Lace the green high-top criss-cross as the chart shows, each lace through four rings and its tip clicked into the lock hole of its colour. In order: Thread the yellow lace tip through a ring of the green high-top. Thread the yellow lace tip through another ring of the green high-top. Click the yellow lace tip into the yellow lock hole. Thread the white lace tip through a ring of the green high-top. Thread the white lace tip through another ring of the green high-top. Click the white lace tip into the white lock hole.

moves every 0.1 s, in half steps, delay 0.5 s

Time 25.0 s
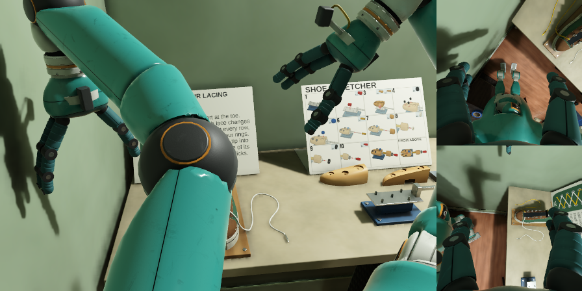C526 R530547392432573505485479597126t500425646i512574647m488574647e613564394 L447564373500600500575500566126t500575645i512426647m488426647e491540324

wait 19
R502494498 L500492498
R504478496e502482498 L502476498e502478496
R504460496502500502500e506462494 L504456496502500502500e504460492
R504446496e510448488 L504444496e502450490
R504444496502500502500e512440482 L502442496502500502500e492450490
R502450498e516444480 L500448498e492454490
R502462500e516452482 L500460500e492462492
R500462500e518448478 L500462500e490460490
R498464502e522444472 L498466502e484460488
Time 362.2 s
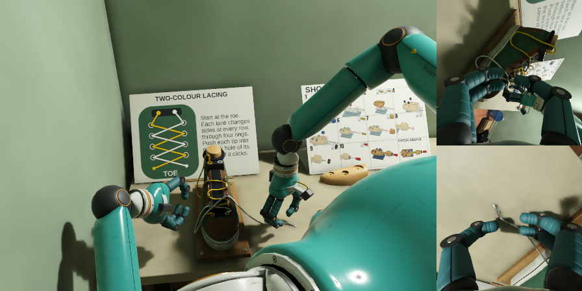C526 R534646439500600502422501437032t500475630i512524631m488524630e590537434 L472621429548549572523413544013t500516630i512485631m488486631e464631325

R506510510500528500500e514518506
R508516512500522500500
R506524508500512500500
R500524502
R498518500
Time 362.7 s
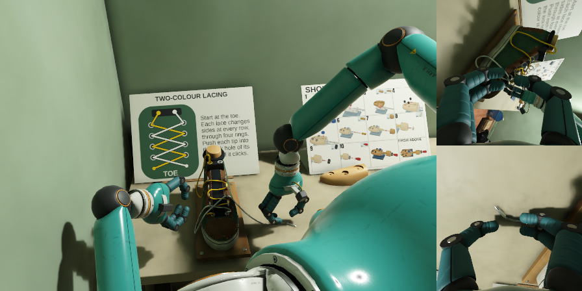C526 R535648442499600502407500464032t500475630i512524631m488524630e590538434 L472622429548549572522413544013t500516630i512485631m488486631e464631325

R500512500
hold
hold
R500506500500500500500
hold
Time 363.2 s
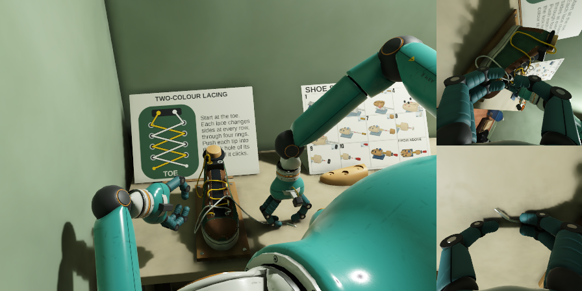C526 R536653444500600501404500474032t500475630i512524631m488524630e591543435 L472622429548550572522413544013t500516630i512485631m488486631e464631325

hold
R502506498t500505500i500496500m500495500
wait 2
R502504498t500503501i500496501m500496501
Ri500496501m500496501
Rt500502501i500496501m500496501
Rt500503500i500496500m500495500
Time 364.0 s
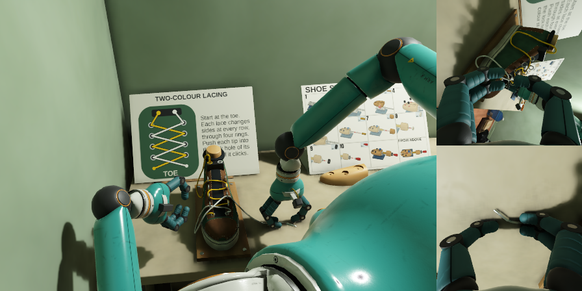C526 R536653444500600502403500474028t500477629i512522630m488522630e591543435 L472622429548549572522413544013t500516630i512485631m488486631e464631325

Rt500503500i500495500m500495500
Rt500504500m500495500
Ri500496500m500495500
Rt500503501i500496501m500495501
R502504500t500503501i500496501m500495501
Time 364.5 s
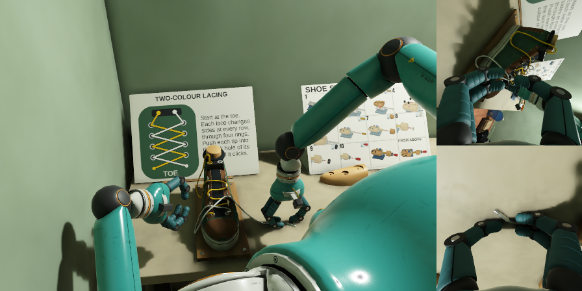C526 R536653443500600502403500474018t500481629i512516630m488516631e591543435 L472621429548549572522413544013t500516630i512485631m488486631e464631325

Rt500504501i500496501m500495501
Rt500504500i500495500m500496500
Rt500504500i500495500m500498500
Rt500504500
Rt500504500
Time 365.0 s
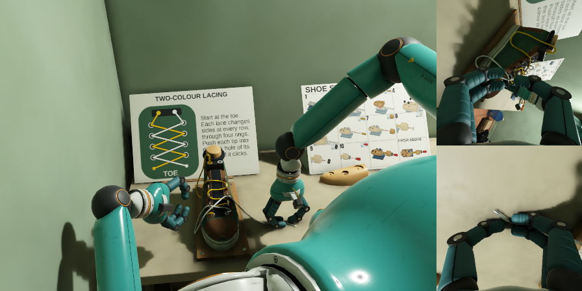C526 R536653443499600502403500474007t500486629i512510630m488508630e591543435 L472621429548549572522413544013t500516630i512485631m488486631e464631325

Rt500500499m500499500
Rt500502499i500498499m500497499
Rt500503498i500496498m500496498
Rm500496498
Rt500504498
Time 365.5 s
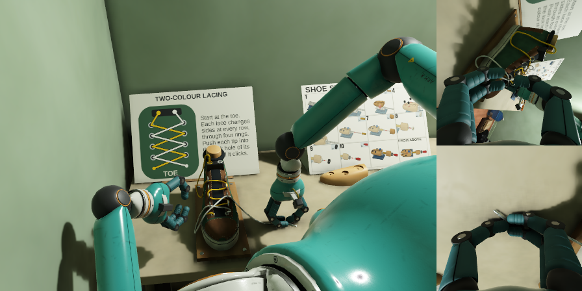C526 R536653443499600502403500474000t500491629i512505630m488504630e591543435 L472621429548549572522413544013t500516630i512485631m488486631e464631325

hold
R502502498m500497499
R502496498i500496499
R502486500
R500472500t500502499i500498499m500498499
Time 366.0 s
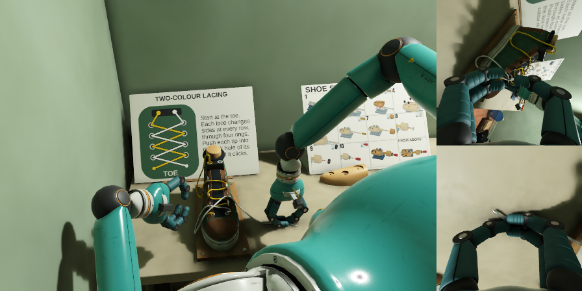C526 R536653443499600502403500474000t500493628i512504630m488502630e591543436 L472621429548549572522413544013t500516630i512485631m488486631e464631325

R500470500t500501500i500499499m500499500
R500478500
R500488500
hold
hold
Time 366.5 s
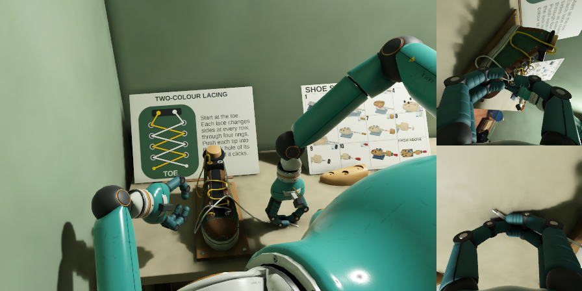C526 R536651443500600502403500474000t500493628i512503630m488501630e592541435 L472621429548549572522413544013t500516630i512485631m488486631e464631325

hold
R498484498500506506500
R496462498502514512500e526470494
R494432498504524522500e546450487
R494410494505534530500e568442479
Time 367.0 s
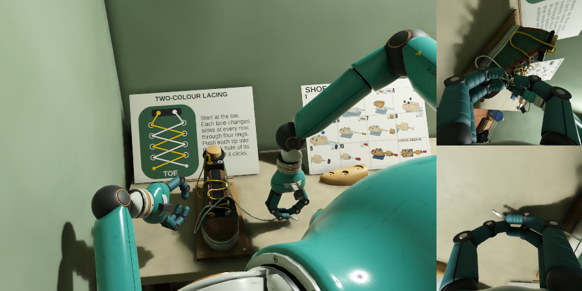C526 R536647443500600502404500474000t500493629i512503630m488502630e593539435 L472621429548549572522413544013t500516630i512485631m488486631e464631325

R492394494505540534500e578440471
R492394494505542536500i500499500e577448467
R490392494505542536500i500498500m500498499e579456465
R490388494503540536500t500502499e573464463
R488388494499538536500t500503499i500498499m500499499e569474463
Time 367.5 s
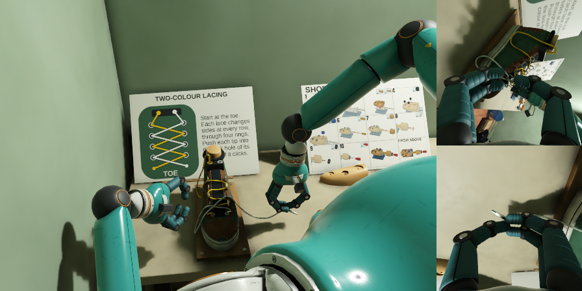C526 R535636443487599505402488487000t500493629i512503630m488502630e604529432 L472622429548549572522413544013t500516630i512485631m488486631e464631325

R488386494497536536500e563476461
R490390494497532534500t500503498m500499498
R492392496495528534500t500502499i500500499m500500499
R492384496495526536500t500500499i500501500m500501500
R492388496493524534500e542496473
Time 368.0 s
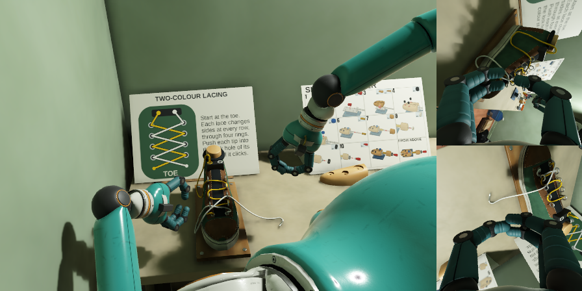C526 R532604442459589520414455523000t500493629i512502630m488501630e625518422 L472621429548549572522413544013t500516630i512485631m488486631e464631325

R492388496491522534500i500499500e534494473
R490388496491524536500t500501500i500499500e530502481
R488400496487530538500e518508492
R488410496485534538500e506496492
R486454498480538530500e488482496
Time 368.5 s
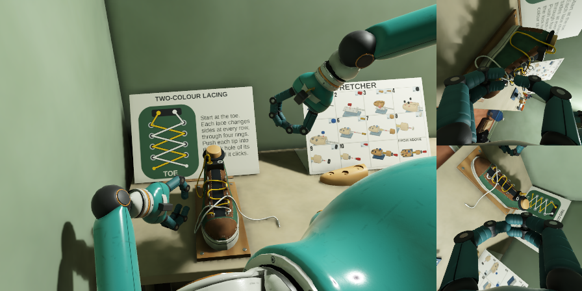C526 R529573441439572532444432546000t500493629i512503630m488503630e639516413 L472621429548549572523413544013t500516630i512485631m488486631e463631325

R482504502472542520500
R480546506464542509500
R482574506460540503500m500499499
R484590508458538497500
R484596508460538493500e428482521
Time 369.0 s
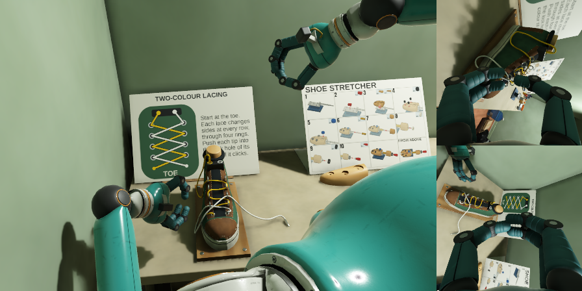C526 R525544440428553544485426565000t500493629i512503630m488503630e642514410 L472621429548549572523413544013t500516630i512485631m488486631e464631325

R482596508462540489500e414484521
R478592506464542487500
R478590508466544483500
R478584508470544480500
R478584508474544478500
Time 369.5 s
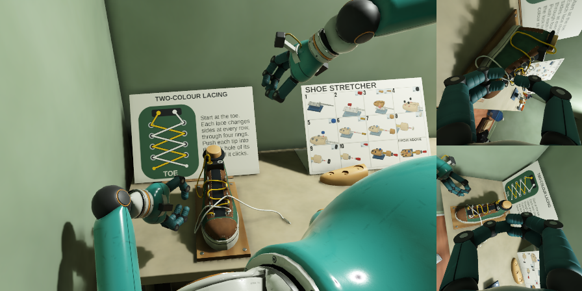C526 R521562441444567548518453586000t500493629i512503630m488503630e626510416 L472621429548550572523413544013t500516630i512485631m488486631e464631325

R476586508476544476500e386522510
R468590507478542474500
R462590505480538476500
R456578499486530482500
R452560497492522486500
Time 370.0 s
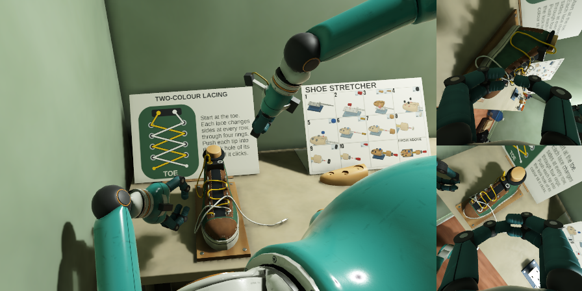C526 R516588443475588541549475584000t500493629i512503630m488503630e598511422 L472621429548550572523413544013t500516630i512485631m488486631e464631325

R450550495494516490500
R450548495496514492500
R460540501498508494500
R476530508
R488518508
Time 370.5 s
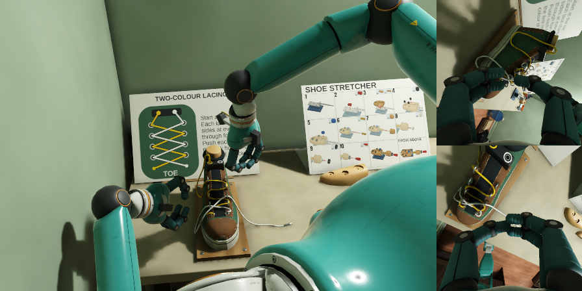C526 R506611444507596528571476567000t500493629i512503630m488503630e568525423 L472622429548550572523413544013t500516630i512485631m488486631e464631325

R494512506
R496506504
hold
hold
hold
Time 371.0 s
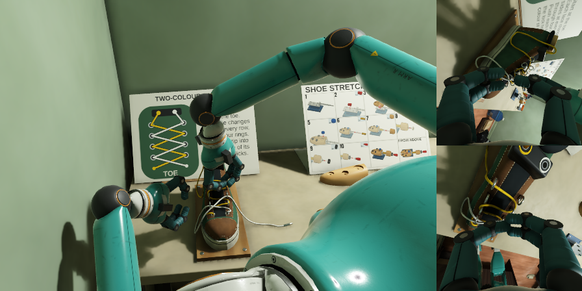C526 R496622444515596524574473561000t500493629i512503630m488503630e556537421 L472621429548550572522413544013t500516630i512485631m488486631e464631325

hold
R502494498500496500500t500499500i500501500m500501500e502488498
R504486494500488500500t500492502i500509501m500509501e508480498
R508476490498476500500t500485502i500515500m500515500e522474504
R512470488496462502500t500483501i500519500m500517500e536468509
R520476492496444500500m500514500
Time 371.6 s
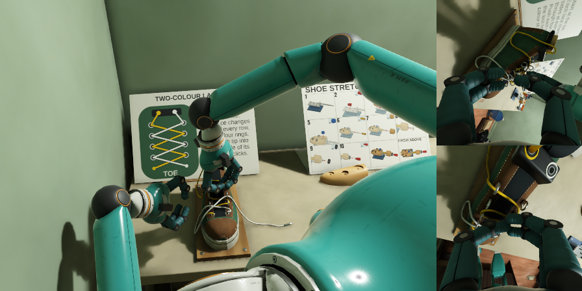C526 R496623444515596524574473561000t500493629i512503630m488503630e556537421 L472621429548549572522413544013t500516630i512485631m488486631e464631325

R524474498496432500500
R526484502494428500500t500498499
R526488504494426500500
R526490506494426498500e558496521
R524490506494426498500
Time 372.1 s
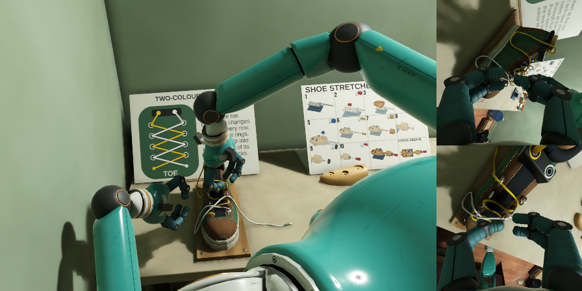C526 R498618442508596526558474578022t500478631i512518630m488518630e563530422 L472621429548549572522413544013t500516630i512485631m488486631e464631325

R524494504494424496500
R524498504496424496500
R526506500496426496500e542516515
R526510498496426496500e534516513
R524518494498426494500e528520510
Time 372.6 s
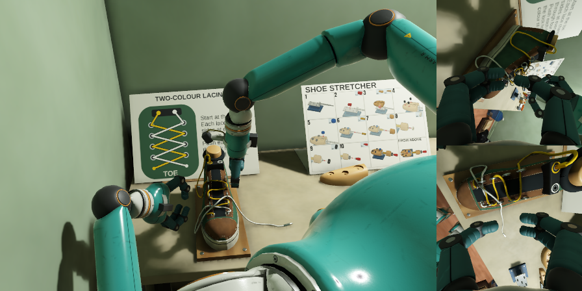C526 R504614443493598521493479597032t500475629i512524630m488524630e580529429 L472622429548550572522413544013t500516630i512485631m488486631e464631325

R526526492498426494500e524526510
R528530492500424494500e522526510
R530538491500424492500e518528510
R528538490500426492500e512528510
R528538492500426494500e510522506
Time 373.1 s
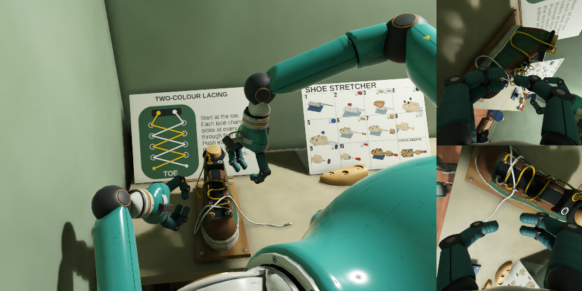C526 R511615443486599509430484569032t500475629i512524630m488524630e591534433 L472622429548550572522413544013t500516630i512485631m488486631e464631325

R528542492502426494500e508526506
R524538494504426494500e506526506
R522544494502426494500e500528506
R518544498504424496500e498524506
R516542502506424496500e498522504
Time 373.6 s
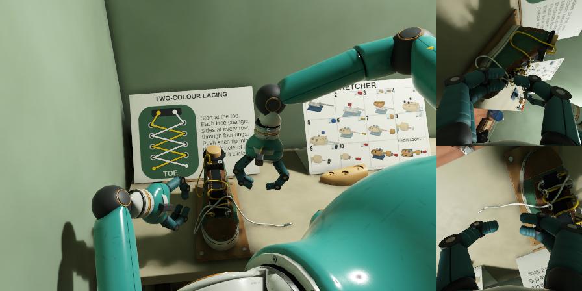C526 R519624440490600499401490505032t500475629i512524630m488524630e596541436 L472622429548549572522413544013t500516630i512485631m488486631e464631325

R518546502506426496500e498526504
R514542504506428498500e500522502
R514542502504434498500e498522502
R510530502504452498500
R506518500504470498500
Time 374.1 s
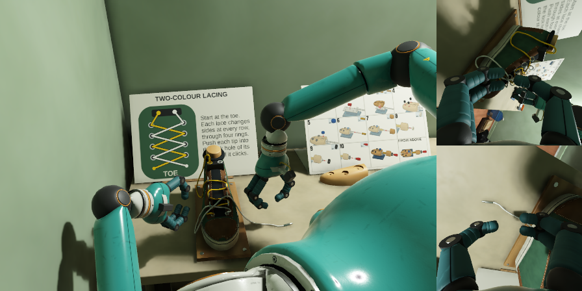C526 R525636439497600498422496438032t500475629i512524630m488524630e596548437 L472622429548549572522413544013t500516630i512485631m488486631e464631325

R504510500502484500500
hold
R500500500500500500500
hold
hold
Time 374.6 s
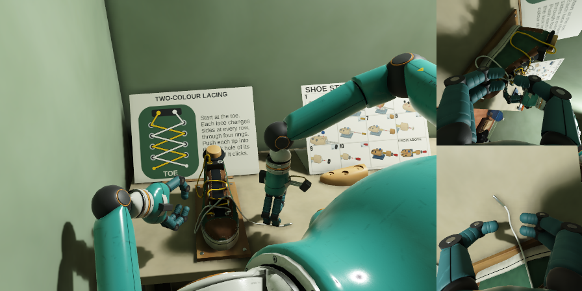C526 R529646440500600501468501405032t500475629i512524630m488524630e596553438 L472621429548549572522413544013t500516630i512485631m488486631e464631325

hold
R508506500500506500500
R518512500500512500500
R518522502500510500500
R512528502500506500500
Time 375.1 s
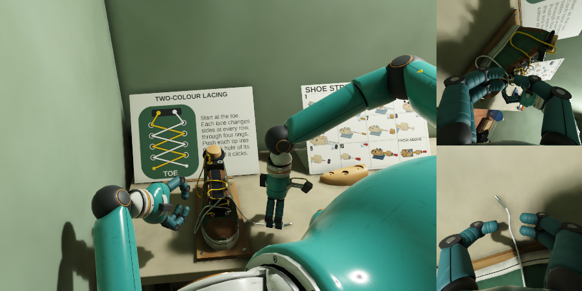C526 R529647440500600502472501404032t500475629i512524630m488524630e596553438 L472621429548549572522413544013t500516630i512485631m488486631e464631325

R506524500500504500500
R502514500
R500506500
hold
hold
